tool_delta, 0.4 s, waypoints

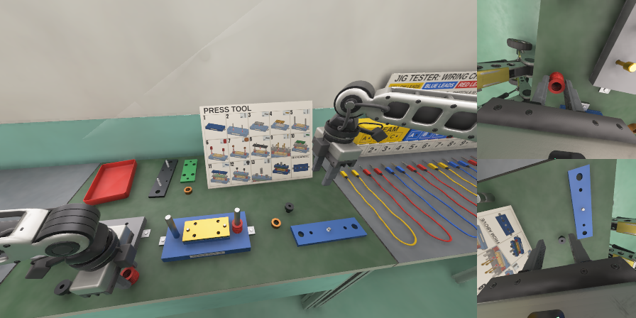R 233 320 332, 0 100 0, 12 0 -99, 46. L -260 450 130, 0 100 0, -12 0 99, 29. Base. Camera 478, 0 62 78, 100 0 0

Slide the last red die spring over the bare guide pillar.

R500500500500500500500 L497503487500499499471 B500500500
